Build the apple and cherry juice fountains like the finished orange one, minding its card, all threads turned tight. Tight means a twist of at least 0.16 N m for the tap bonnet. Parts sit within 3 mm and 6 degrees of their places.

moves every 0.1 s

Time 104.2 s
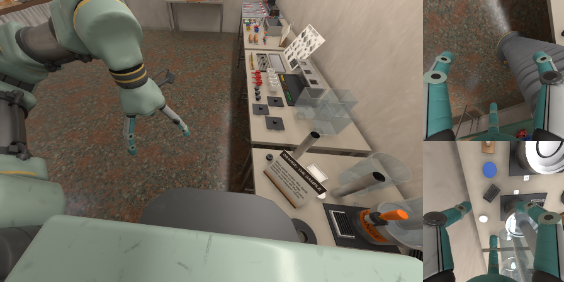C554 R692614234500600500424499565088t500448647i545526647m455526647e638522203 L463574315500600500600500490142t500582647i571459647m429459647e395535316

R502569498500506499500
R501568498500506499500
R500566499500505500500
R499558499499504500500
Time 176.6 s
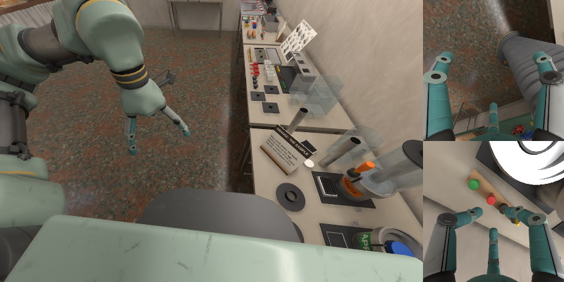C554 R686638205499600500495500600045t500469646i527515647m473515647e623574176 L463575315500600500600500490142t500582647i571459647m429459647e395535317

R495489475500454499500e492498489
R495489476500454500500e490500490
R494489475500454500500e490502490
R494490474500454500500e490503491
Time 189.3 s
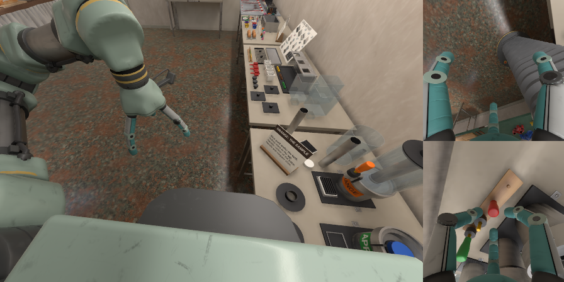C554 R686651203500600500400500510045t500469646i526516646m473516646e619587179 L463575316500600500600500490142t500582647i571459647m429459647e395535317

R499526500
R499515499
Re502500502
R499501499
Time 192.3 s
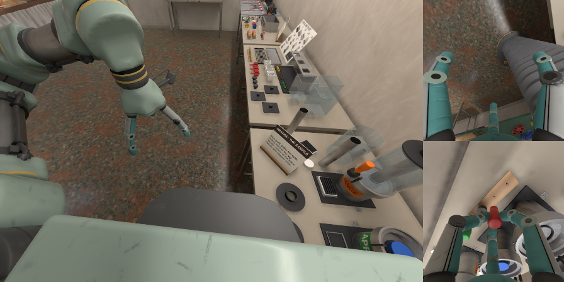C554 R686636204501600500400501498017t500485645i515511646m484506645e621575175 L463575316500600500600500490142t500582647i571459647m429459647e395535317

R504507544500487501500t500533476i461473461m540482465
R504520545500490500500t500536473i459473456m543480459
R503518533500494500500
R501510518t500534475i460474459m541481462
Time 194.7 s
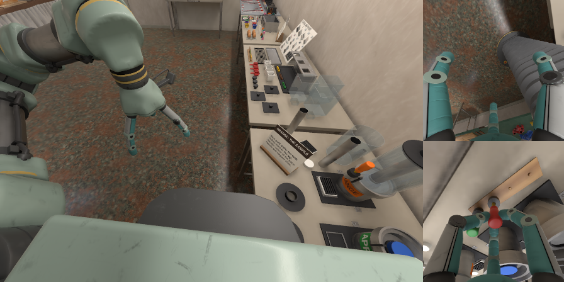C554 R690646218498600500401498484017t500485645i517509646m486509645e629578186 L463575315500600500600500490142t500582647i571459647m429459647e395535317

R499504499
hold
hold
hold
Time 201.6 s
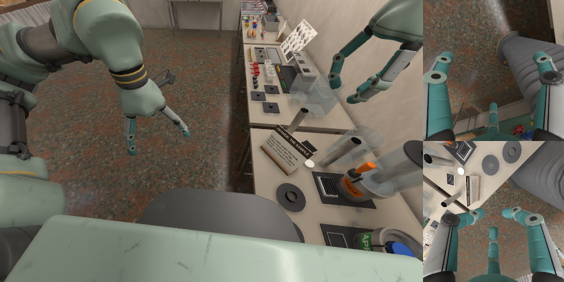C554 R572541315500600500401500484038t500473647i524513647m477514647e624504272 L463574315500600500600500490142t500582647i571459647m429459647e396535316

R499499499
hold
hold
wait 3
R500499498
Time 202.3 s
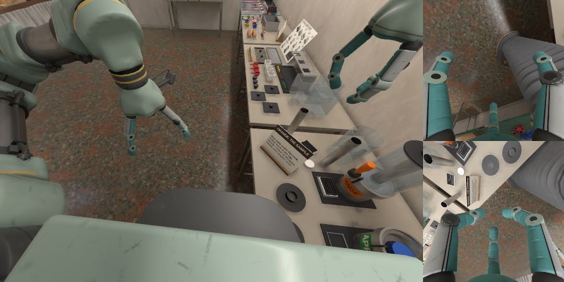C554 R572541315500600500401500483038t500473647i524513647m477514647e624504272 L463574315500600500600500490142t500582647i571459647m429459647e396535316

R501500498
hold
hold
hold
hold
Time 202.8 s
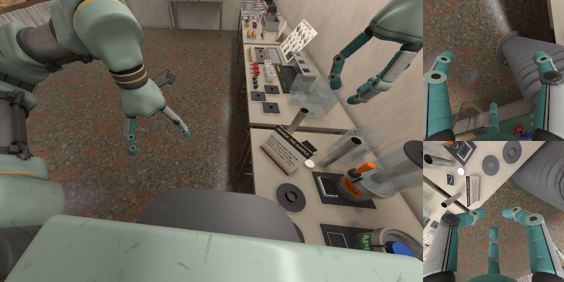C554 R572541314500600500401500483038t500473647i524513647m477514647e624504271 L463574315500600500600500490142t500582647i571459647m429459647e396535316

B499501496
B499503489
B499505480
B498506472
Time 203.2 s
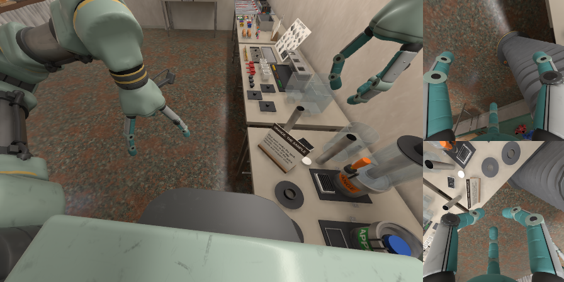C554 R572541314500600500401500483038t500473647i524513647m477514647e624504273 L463574315500600500600500490142t500582647i571459647m429459647e395535315

B497508464
B496510457
B496513450
B496514443
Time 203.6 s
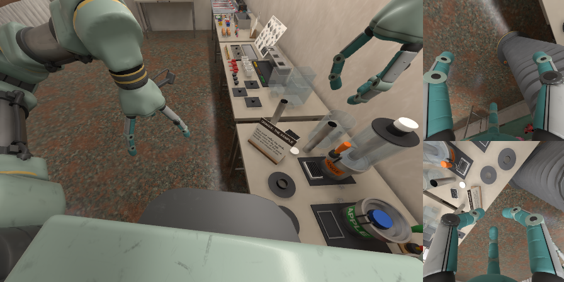C554 R572541314500600500401500483038t500473647i524513647m477514647e623504274 L463574315500600500600500490142t500582647i571459647m429459647e394535314

B496515437
B495516431
B495518427
B495519422
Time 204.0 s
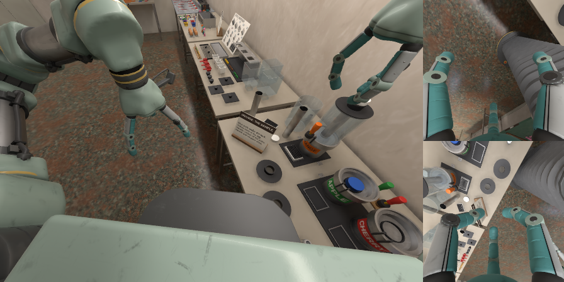C554 R572541314500600500401500484038t500473647i524513647m477514647e623504275 L463574315500600500600500490142t500582647i571459647m429459647e394535313

B495520419
B494520416
B494520415
B494521414
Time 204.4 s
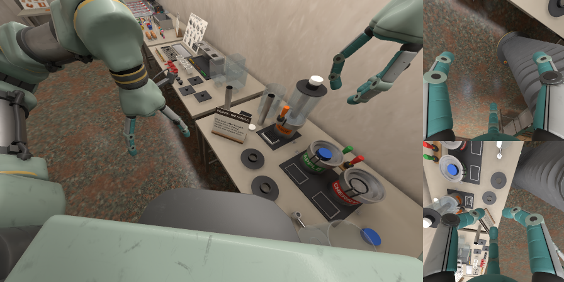C554 R572541314500600500401500484038t500473647i524513647m477514647e624504276 L463574315500600500600500490142t500582647i571459647m429459647e394535313

B494521413
B494521413
B495520415
B495520418
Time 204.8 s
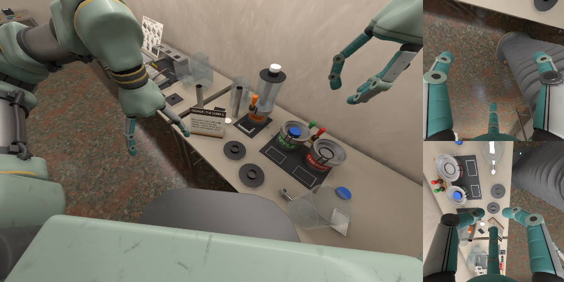C554 R572541315500600500401500483038t500473647i524513647m477514647e624504276 L463574315500600500600500490142t500582647i571459647m429459647e394535313

B495519420
B494519424
B495517428
B495516434
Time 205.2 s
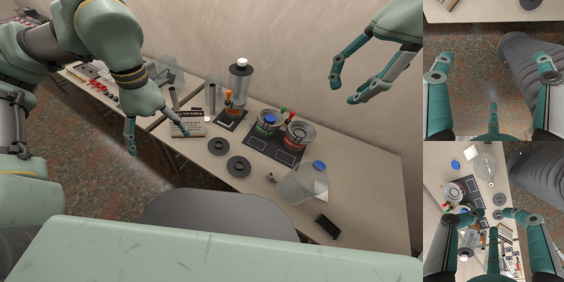C554 R572541314500600500401500484038t500473647i524513647m477514647e624504275 L463575315500600500600500490142t500582647i571459647m429459647e395535314

B496514439
R500499499 B496513446
B497512452
B497510460
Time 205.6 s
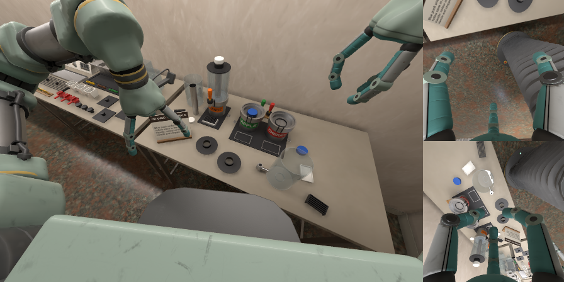C554 R572541314500600500401500483038t500473647i524513647m477514647e624504274 L463574315500600500600500490142t500582647i571459647m429459647e395535315

B497508467
B498506476
B499504484
B499501492
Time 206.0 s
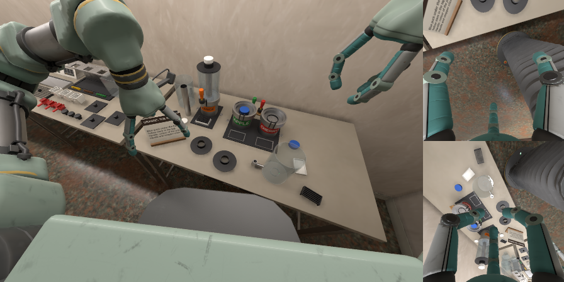C554 R572541314500600500401500483038t500473647i524513647m477514647e624504272 L463574315500600500600500490142t500582647i571459647m429459647e396535316

B500500495
B501501492
B502502484
B502503475
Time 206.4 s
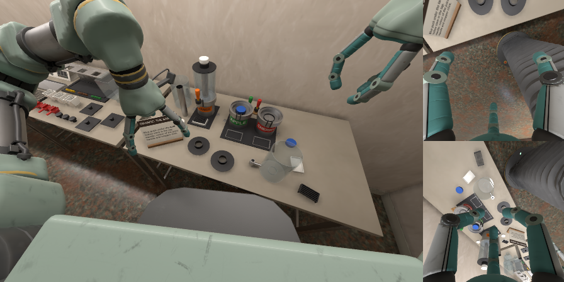C554 R572541314500600500401500484038t500473647i524513647m477514647e624504272 L463574315500600500600500490142t500582647i571459647m429459647e395535315

B503504466
B504505459
B505506452
B506507445
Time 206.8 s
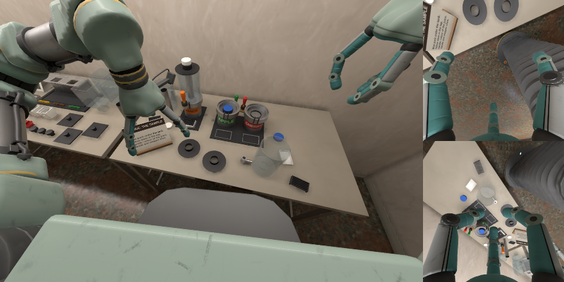C554 R572541314500600500401500483038t500473647i524513647m477514647e623504274 L463574315500600500600500490142t500582647i571459647m429459647e394535314

B506507439
B507507433
B507508428
B508509424
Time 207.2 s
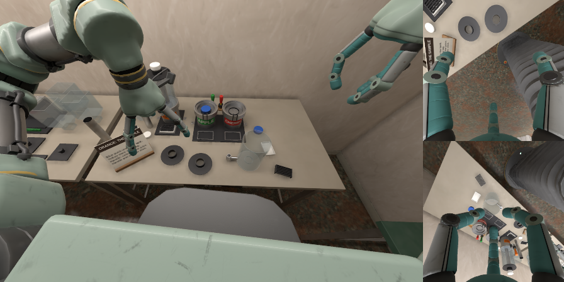C554 R572541314500600500401500484038t500473647i524513647m477514647e623504274 L463575315500600500600500490142t500582647i571459647m429459647e394535312

B508509420
B508509417
B509510415
B509510414
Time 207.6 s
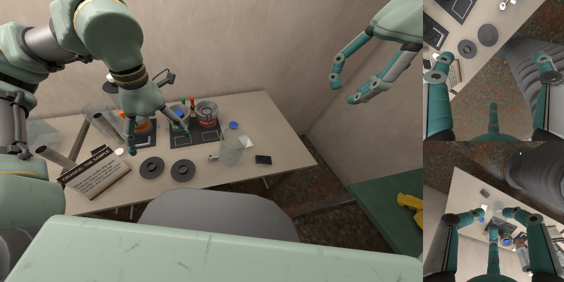C554 R572541314500600500401500484038t500473647i524513647m477514647e623504275 L463574315500600500600500490142t500582647i571459647m429459647e393535312

B509510413
B509509414
B509510415
B509509417
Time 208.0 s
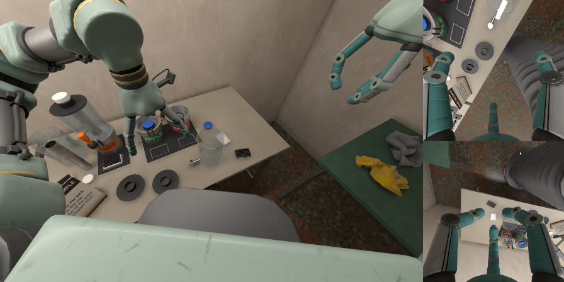C554 R572541314500600500401500484038t500473647i524513647m477514647e623504275 L463575315500600500600500490142t500582647i571459647m429459647e394535312

B508509419
B508509422
B507509426
B507508432
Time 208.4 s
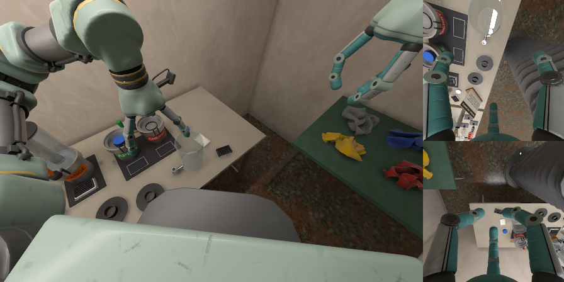C554 R572541314500600500401500484038t500473647i524513647m477514647e624504271 L463574315500600500600500490142t500582647i571459647m429459647e396535316

B506507438
B506506443
B505506450
B504505457
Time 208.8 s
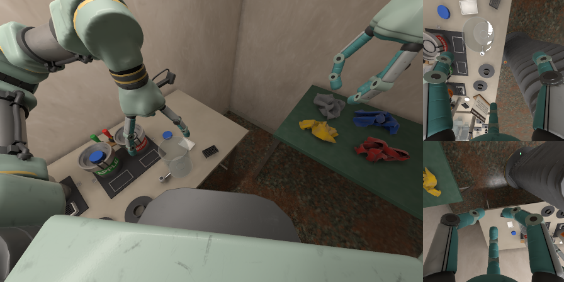C554 R572541314500600500401500483038t500473647i524513647m477514647e624504273 L463574315500600500600500490142t500582647i571459647m429459647e395535314

B503504465
B503503472
B502503480
B501502488
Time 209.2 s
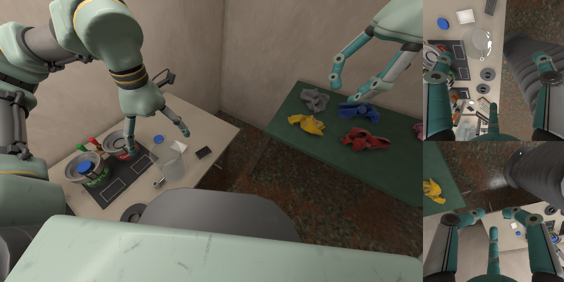C554 R572541314500600500401500483038t500473647i524513647m477514647e624504272 L463574315500600500600500490142t500582647i571459647m429459647e395535315

hold
hold
hold
hold
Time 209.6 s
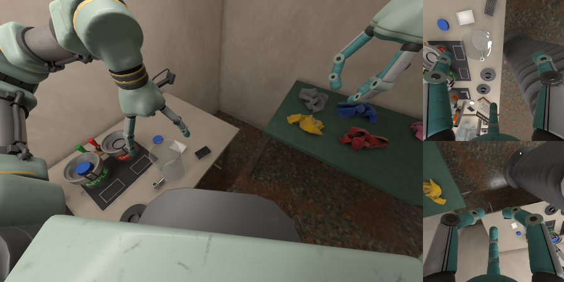C554 R572541314500600500401500484038t500473647i524513647m477514647e624504271 L463574315500600500600500490142t500582647i571459647m429459647e396535316

L505510507500502500500t500497500i498501500m502501500
L511523516500505500500t500489500i490506500m510506500
L517537525500509500500t500488500i490506500m510506500
L520544531500512500500t500490500i491505500m509506500
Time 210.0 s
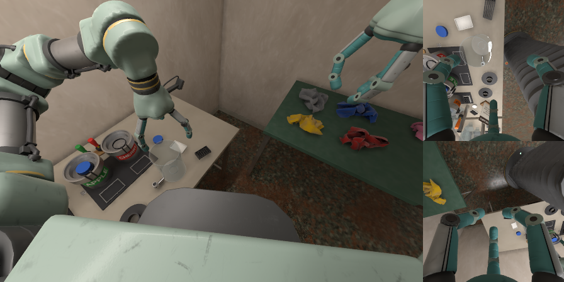C554 R572541314500600500401500484038t500473647i524513647m477514647e624504272 L467583321500600499599500484126t500571647i561465647m439465647e398538318

L522549534501515500500t500493500i491505500m509505500
L523551535501517500500t500495500i490506500m510505500
L523551535501518500500t500495500i491505500m510505500
L524551535501520499500t500494500i491505500m509505500
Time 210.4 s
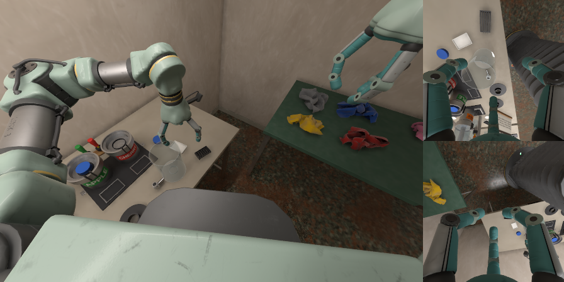C554 R572541314500600500401500483038t500473647i524513647m477514647e624504271 L475600333499600499594500465104t500563647i551471647m450471647e405547322

L523551536501521499500t500493500i496502500m503502500
L523551536501521499500t500492500i496502500m504502500
L523551536501521500500t500495500i500500499m500500499e529529510
L523551535501521500500t500493500i485509498m515509498
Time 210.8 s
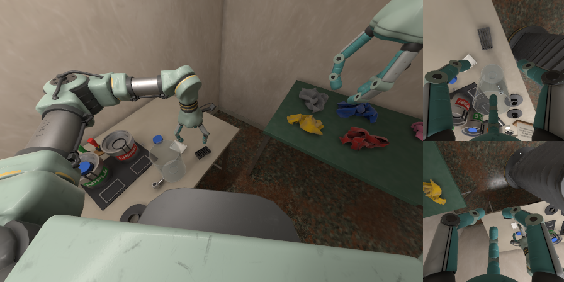C554 R572541314500600500401500483038t500473647i524513647m477514647e624504271 L483618346500600499582500443092t500555647i546473646m454473646e414555326

L522553533501520500500t500501500i499501500m501501500
L520554531501519499500t500498499
L517556526501517499500t500499500
L513557521501514499500t500498500
